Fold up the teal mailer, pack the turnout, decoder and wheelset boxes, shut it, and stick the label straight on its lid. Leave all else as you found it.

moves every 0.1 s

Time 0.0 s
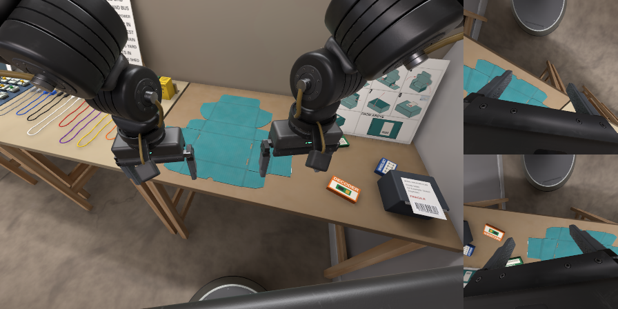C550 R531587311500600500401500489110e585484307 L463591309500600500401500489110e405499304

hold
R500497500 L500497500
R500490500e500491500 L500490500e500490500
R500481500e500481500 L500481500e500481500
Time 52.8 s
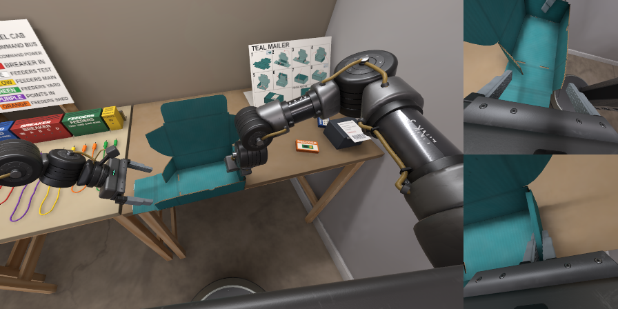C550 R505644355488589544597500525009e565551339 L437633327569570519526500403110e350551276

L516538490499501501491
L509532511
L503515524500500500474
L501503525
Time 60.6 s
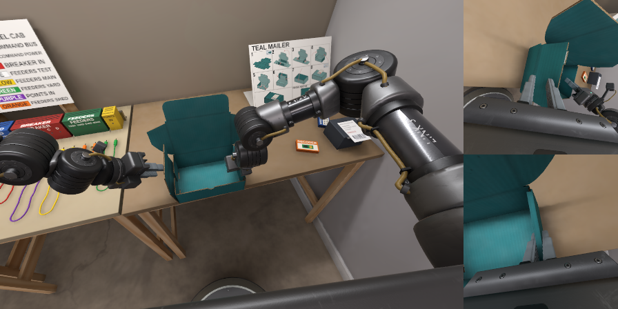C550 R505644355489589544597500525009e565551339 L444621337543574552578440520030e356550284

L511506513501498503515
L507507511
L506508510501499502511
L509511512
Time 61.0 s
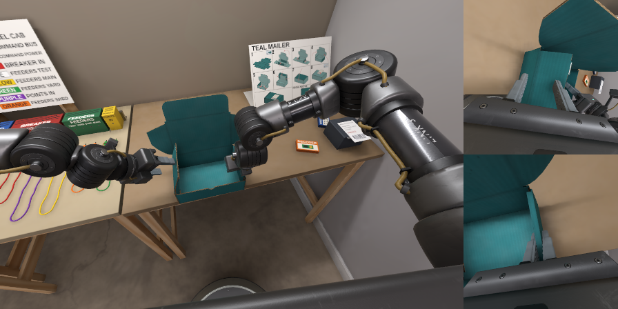C550 R505644355489589544597500525009e565551339 L448624342540574554579442521056e361551291

L515514513502499501512
L515520514502498501500
L513525511502498501500
L508530508501498504500
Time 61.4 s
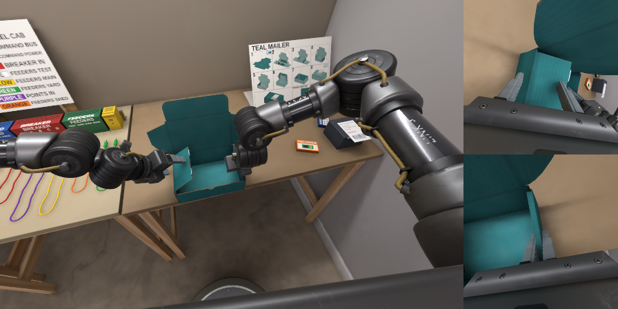C550 R505644355489589544597500524009e564551339 L453631346538573556579443521068e367557297

L503531503499499507488e519512516
L500527501497500513500
L497521499495500517475
L497514499495500519500
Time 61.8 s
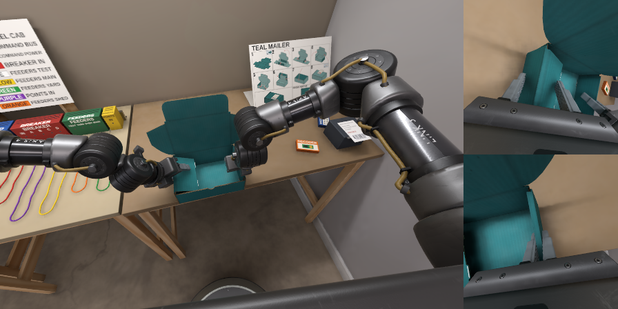C550 R505643355489589544597500525009e565551339 L454640347530578555585452522060e377558305

L495511499494499520490
L496509499494500520490
L494507499494500520478
L493504499495500518500
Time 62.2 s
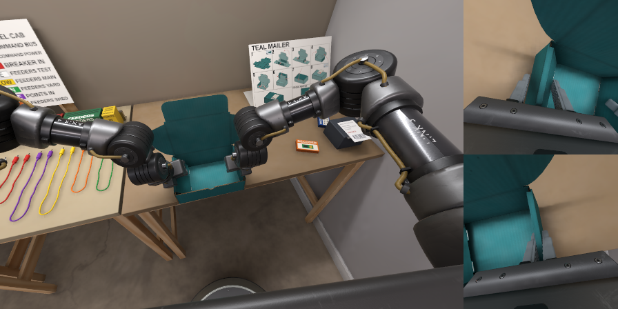C550 R505643355489589544597500525009e564551339 L452644346505588548595481525041e395552316

L493501499497499515473
L494499499498499510500
L498498499499500505492
L498497500499500503500
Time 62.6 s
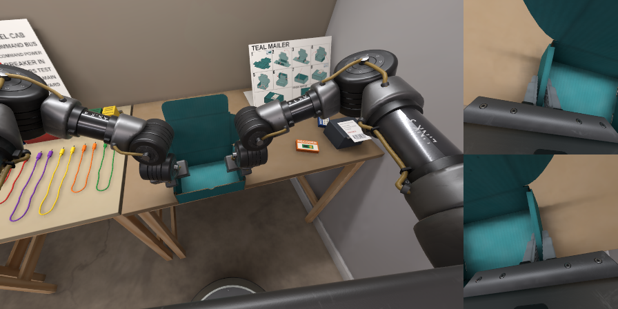C550 R505643355488589544597500525009e565551339 L450644346492589545597495526014e405549320

L498497500499500502495
L498497500499500502495
L498497500499500502495
R501501500
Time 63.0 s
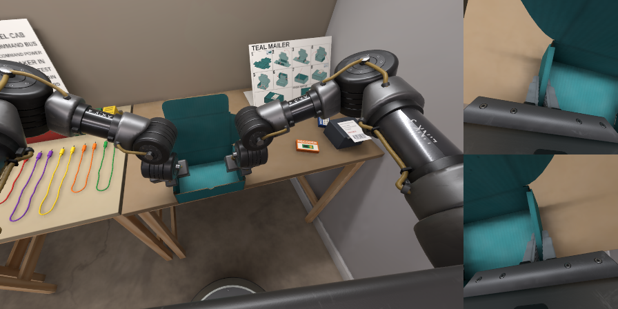C550 R505643355488589544597501525009e565551339 L449644346489589544597500525009e407547321

L499498500500499500500
hold
hold
R501497500 L500496500
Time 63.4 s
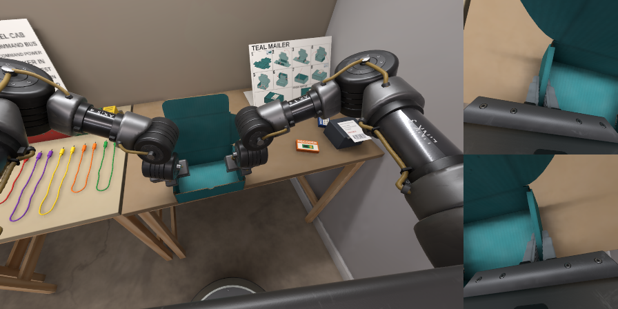C550 R505643355488589544597501525009e565551339 L449643346488589544597501525009e408547321

R502494500 L500493500
L500493500
hold
hold
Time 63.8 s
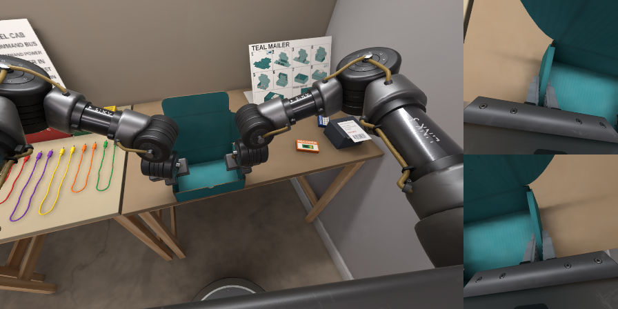C550 R505642355488589544597501525009e565550339 L449642346488589544597501525009e408546321

hold
B504500501
B515500504
B530500508
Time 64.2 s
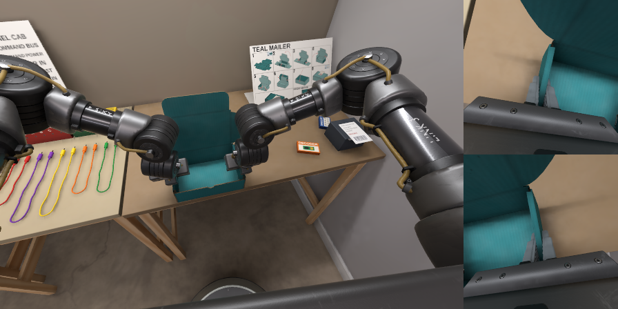C550 R505641356487589544597501525009e565550339 L449641347487589544597501525009e408546322

B544501513
R500504505 B553501516
B556501515
B552501513
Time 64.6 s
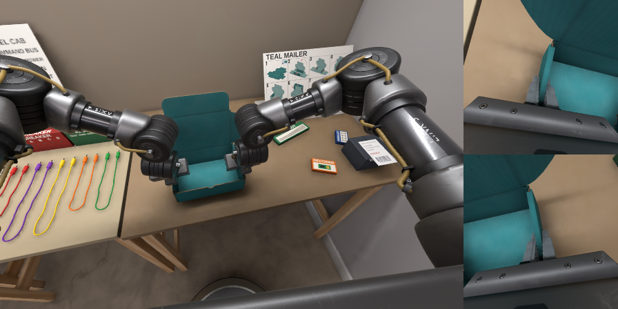C550 R505642355488589543597501525009e566550335 L449642345488589543597501525009e409546318

B542500512
B529500508
hold
hold
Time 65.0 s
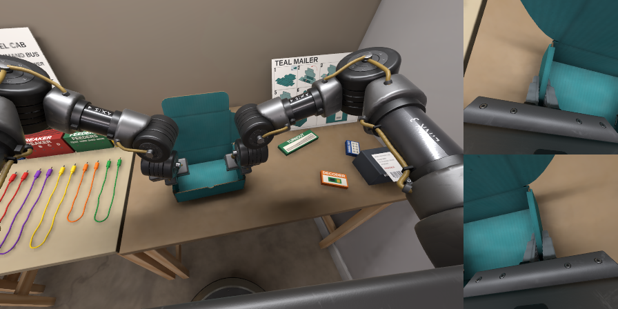C550 R505642355488589543597501525009e565550338 L449642345488589543597501525009e408546320

hold
hold
hold
hold
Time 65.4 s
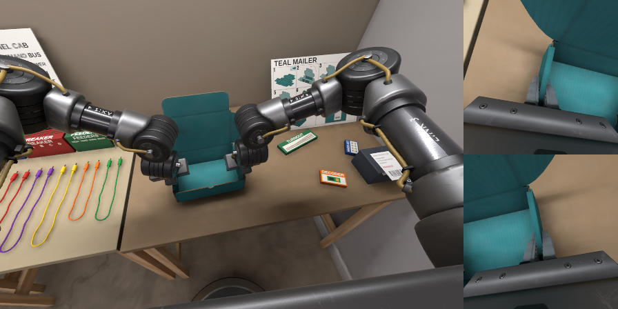C550 R505641355488589544597501525009e565550339 L449642346488589544597501525009e408546321

hold
hold
R502499500500500500500 L502499500500500500500
R514499512 L514499512
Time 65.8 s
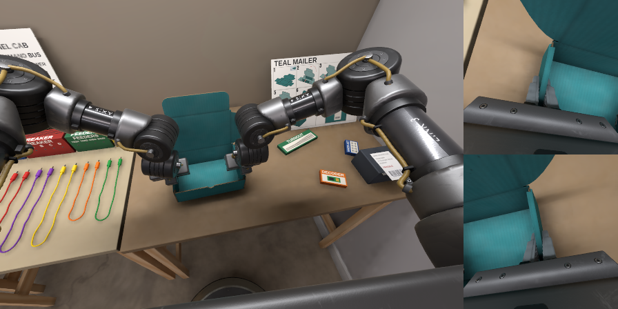C550 R505642356488589544597501525009e566550339 L450642346488589544597501525009e408546322

R527500525 L527500525
R536500533 L536500533
R538500534 L538499533
R536500532 L536499532
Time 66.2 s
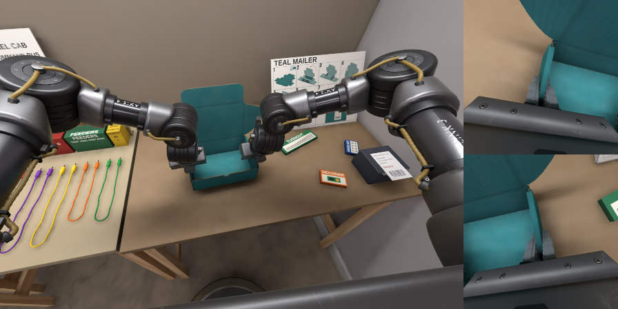C550 R518642368487589543597502525009e580550337 L463642358487589543597502525009e418547323

R531501529 L531500528
R520502519 L520501518
R509501508
L501499501
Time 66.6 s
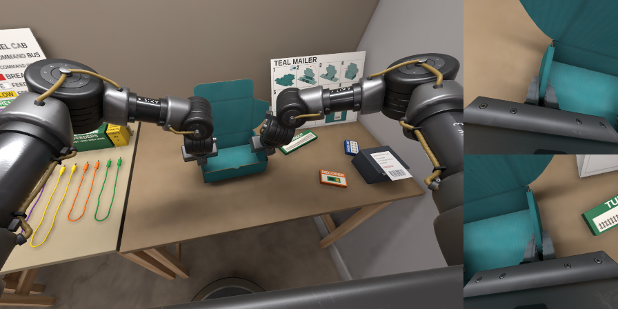C550 R525642374487589543597502525009e588551335 L470642364487589543597502525009e428549324

hold
hold
hold
R501508506502500494507 L500505502501500499507
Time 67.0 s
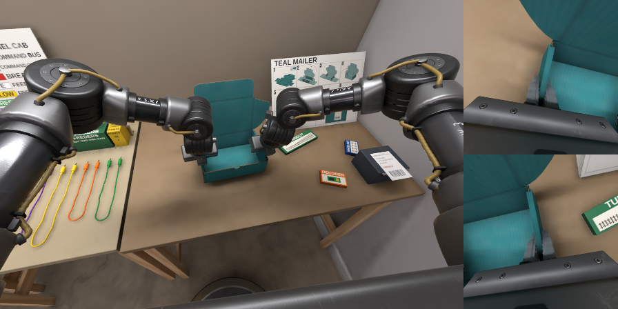C550 R525642374487589544597502525009e589551336 L470642365487589543597501525009e428549325

R500514511503501489500e468503508 L499511504
R500519514504502484500e455506510 L498515504501501498500
R500520515504502484507e455508508 L498514504501502498500
R501525512502502489507 L499512503500502500507
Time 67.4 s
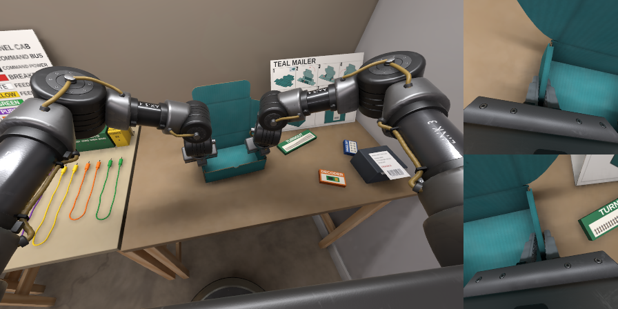C550 R525645380502588548596485525017e577552340 L470646368488588545597500526010e427552327

R501528510501502494507
R501529508501502496507 L500510504499502499507
R500525506501502497507 L500508503
R501522505502502497507
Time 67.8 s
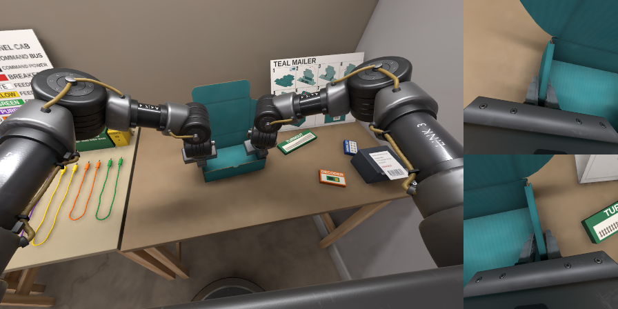C550 R525649381504589546595483525020e573554340 L469647368489588545597500525010e427553327

R500521505503502498507
hold
hold
R499512505503502505500 L499509502497501505500
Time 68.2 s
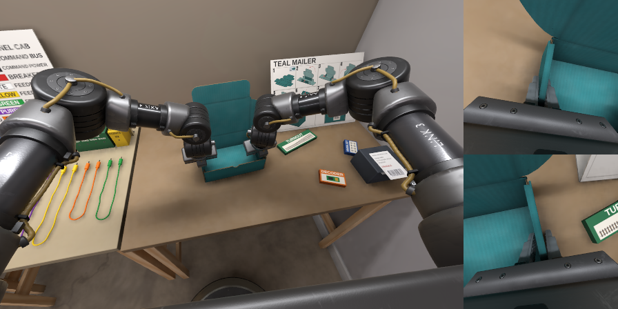C550 R525650380504589545595483525020e573555340 L469647368489588545597500525010e427553327

R497506505501502511513 L498512502496501510500
R496500505501501514500 L497516502496501513500
R498496506502501512500 L496518501496500514507
R499497504502500508500 L496521500496500512507
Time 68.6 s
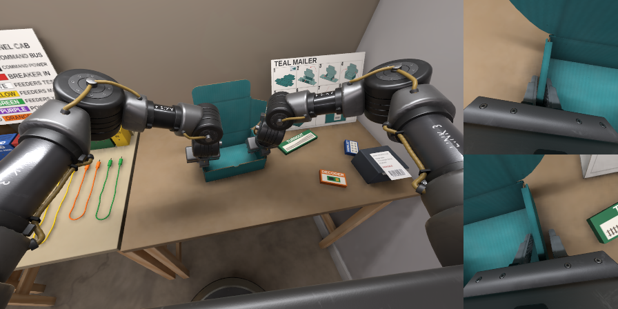C550 R524648380491590543597498523033e581555339 L469648368478588542596513523015e435554326

L497523500498500508507
R499502504 L498524501498499506507
L498521501499499505507
L498520502501499505507
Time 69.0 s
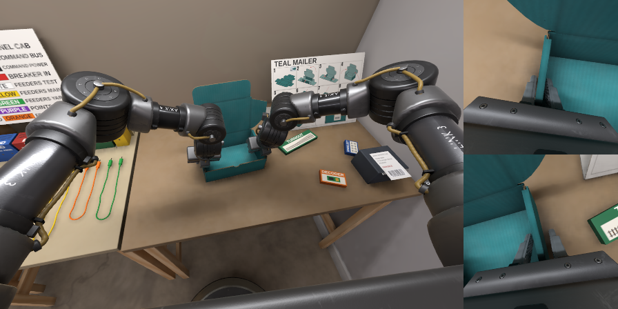C550 R524648380489589544597500523033e584555338 L469649367477589539596516522018e437555326

hold
R499502503 L498518503502498504507
R499502503
L498518503
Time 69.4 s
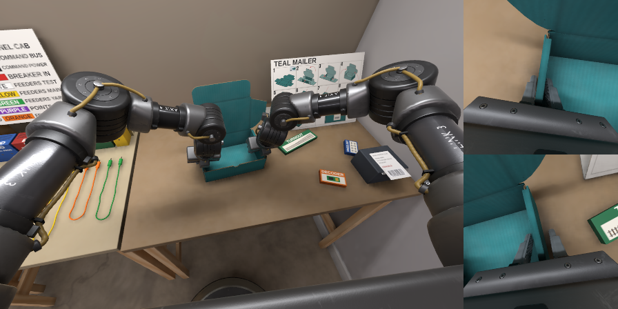C550 R524647380489589544597500524033e584555338 L469649367477589538596516522018e437555326

hold
hold
hold
hold
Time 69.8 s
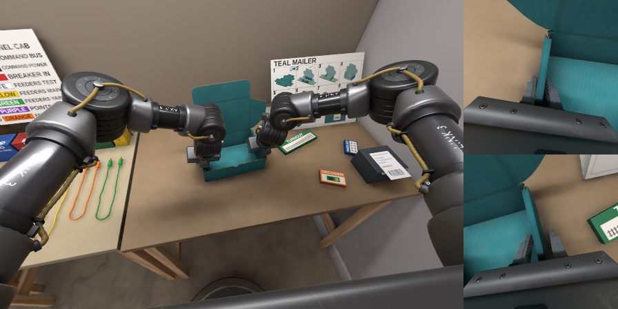C550 R524647380489589544597500524033e584555338 L469649367477589538596516522018e437555326

R500503504
R500505506
hold
hold
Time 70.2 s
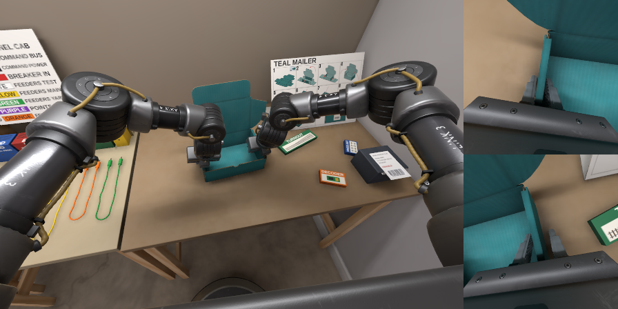C550 R524648381489589544597500523033e584555338 L469649367477589538596516522018e437555326

hold
L499511503504499499500e501503500
Re499499500 L500505504505499495515
L501500504506499491500
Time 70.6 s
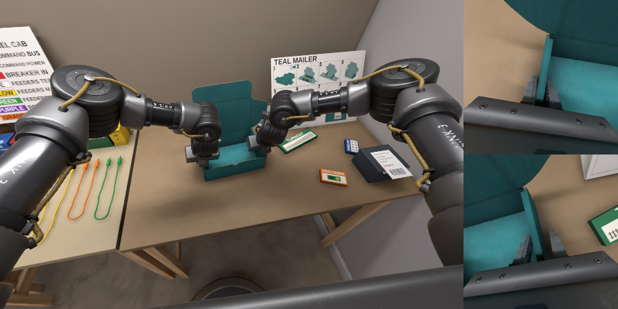C550 R524647380489589544597500523033e584555337 L469649366481590539597510523016e434553325

L501496504507500490500
L501496501505500493500
hold
hold
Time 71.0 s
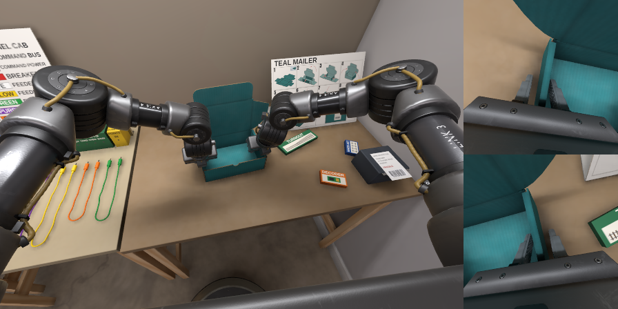C550 R524648380489589544597500524033e584555337 L470648367489589543597500524033e428552325

hold
hold
hold
hold
L500501500
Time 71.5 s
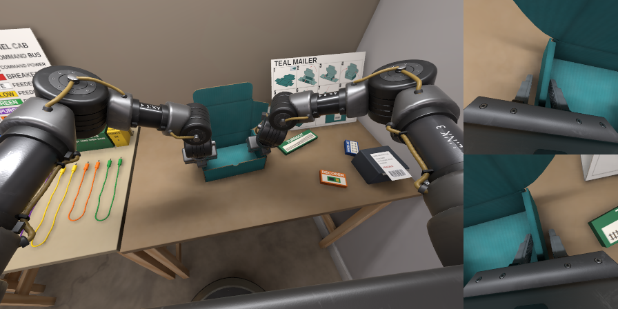C550 R524648380489589544597500523033e584555337 L470648367489589544597501524033e428552325

hold
L499502500
hold
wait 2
R501503503502500497497
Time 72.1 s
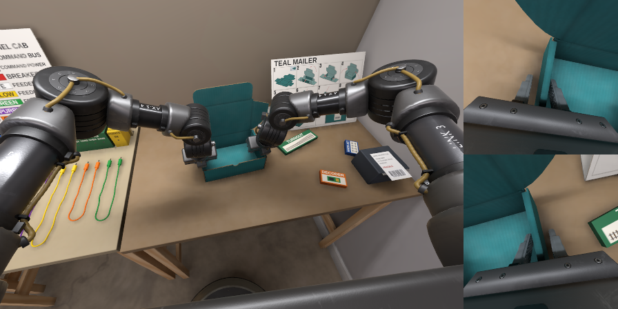C550 R524648380489589544597500523033e584555337 L469648367489589544597501524033e428552325

R502503505502499493500
R502503508503498491500
R501504509503498491497
R502505508504499491500
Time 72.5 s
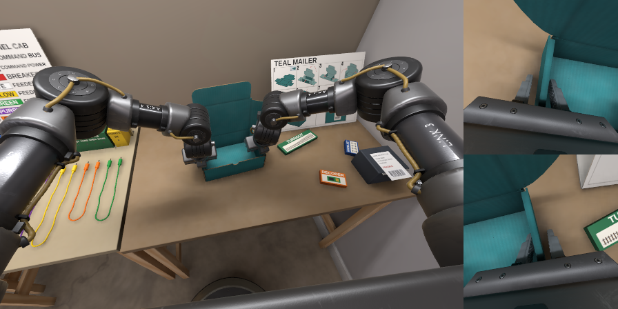C550 R525649383499589546596488525027e578554338 L469648367489589544597501524033e428552325

R502506507503499491497
R501510506503499494500
R502515505502500498497
R501519503502500500500 L501501502
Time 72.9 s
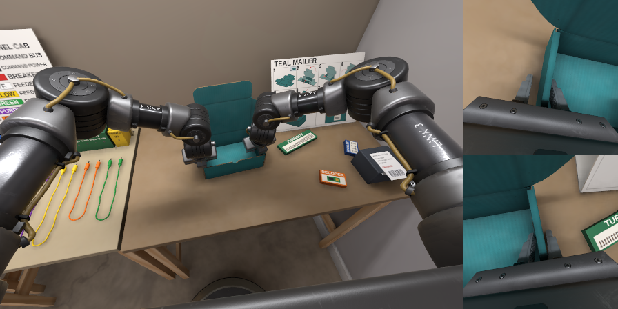C550 R525650384504589546595482527022e573554340 L469648367489589544597501524033e428553326

R502522503502501500497
R502522504
R502522504
hold
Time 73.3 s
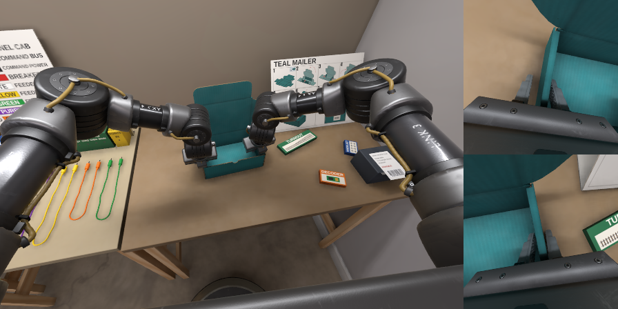C550 R525650385504589544595482527021e572555340 L470648367489589544597501524033e428553327

L500502504500500500500
hold
hold
R500513504504500506500
R499506504502500512513
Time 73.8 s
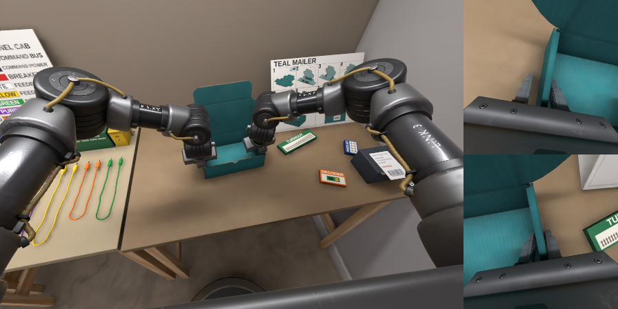C550 R525650384502590543595485527020e573555340 L470648367489589545597500524033e428553326

R499500504502501514500 L501502503
R500496505503500512500
R499497503503500509500
R499498501
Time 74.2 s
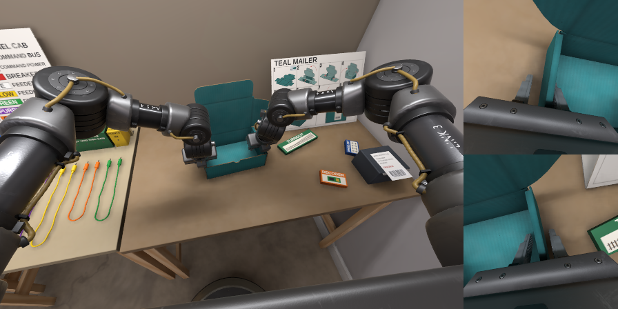C550 R524648384489590542597499526033e582555337 L469648367489589544597501524033e428552325

hold
hold
L500501500
hold
hold
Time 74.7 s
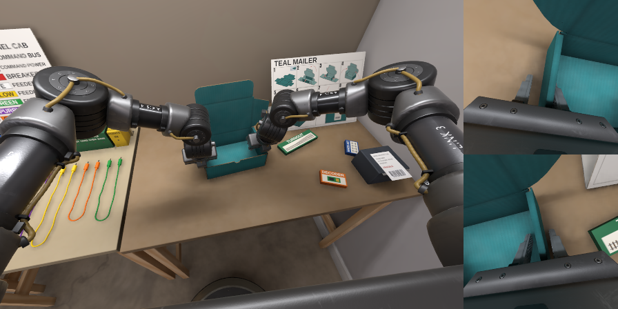C550 R524648384488589543597500526033e584555337 L469648367489589544597501524033e428552325

hold
L504479495500499500500
L508459491500497499500
R500501500 L506453491499494497500
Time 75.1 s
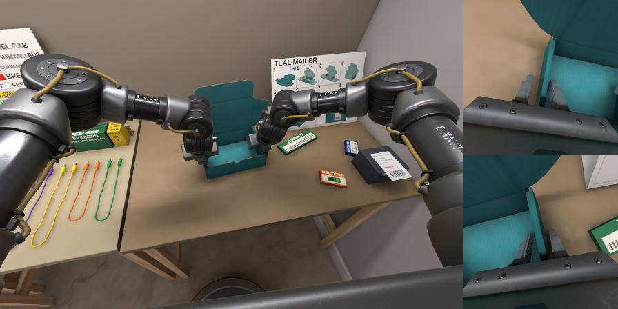C550 R524648384488589543597500526033e584555337 L471638364489589544597500526033e428547325

R500501500501500500489 L500464492496492494495e490472497
R500502502 L494477495494490490500e479481496
R501503504500499500478 L491486497493489487493e470490495
R501503505 L489493498493488485500
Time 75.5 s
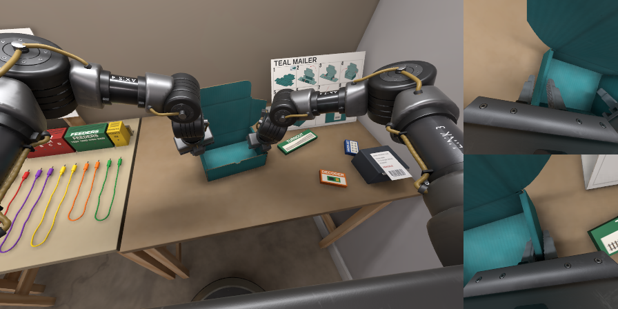C550 R524648384488589543596500526012e584555337 L470630363494593537592491538025e421539324

R501504506501499500488 L488494499493489485497
R502504506 L488494498492489485500
R502504506 L488494498492489485496
L488495499492488485500
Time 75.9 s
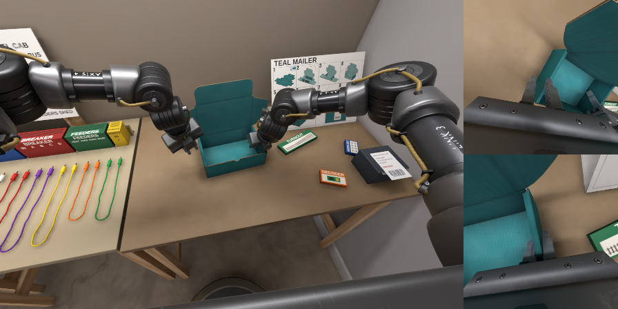C550 R525648386487589543596500527009e584555337 L464627362510596527580476555018e406541321

R501505504501500500500 L488495500492488485497
L488495499492488485500
R501505502 L488495499493488485497
R500505497e499500500 L489496500493488485500
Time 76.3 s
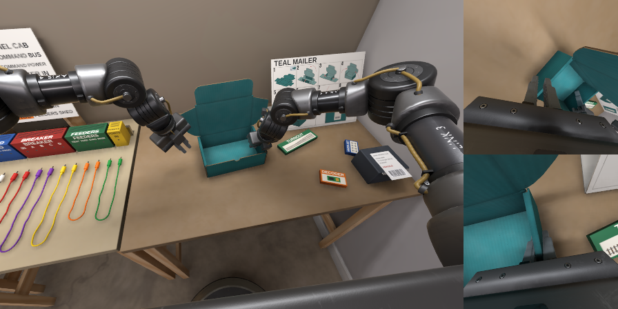C550 R525648386487589543596500528009e584555337 L460625361524595521566468568012e393544316

R500505492 L490497501492489485500
R499505486 L491496501492489485500
R499504484 L491496500492488485497
R499504484 L491495501493488485500
